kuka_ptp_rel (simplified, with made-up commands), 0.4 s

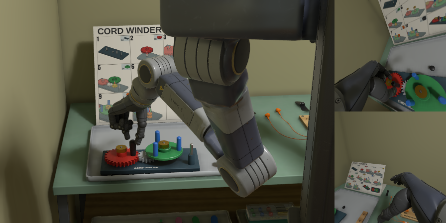R joints -4 33 -1 100 37 -73 12, 567 -12 1089, 16 68 -72, 92 15 35, 96, tips 15 -12 123, 21 106 124, 4 106 125, -13 107 122, -28 104 102. L joints -23 27 63 101 -29 -75 5, 454 431 882, 0 0 -100, -62 -79 0, 13, tips 15 -27 124, 15 -67 126, 6 -43 74, -10 -40 66, -22 -40 59. Torso joints 613. Base. Camera -781 150 1499, 91 14 -40, 15 -99 -1

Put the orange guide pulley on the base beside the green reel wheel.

R: PTP_REL {A1 -0.02, A2 0.06, A3 -0.02, A4 0.08, A5 -0.05, A6 -0.09, A7 0.10}
L: PTP_REL {A1 -11.46, A2 -0.46, A3 1.88, A4 6.42, A5 -4.70, A6 -4.43, A7 11.04}
L: GRIP(22.8)
L: SET_thumb({thumb_x 0.0, thumb_y 4.4, thumb_z 0.0})
L: SET_index({index_x 0.1, index_y -4.2, index_z 0.0})
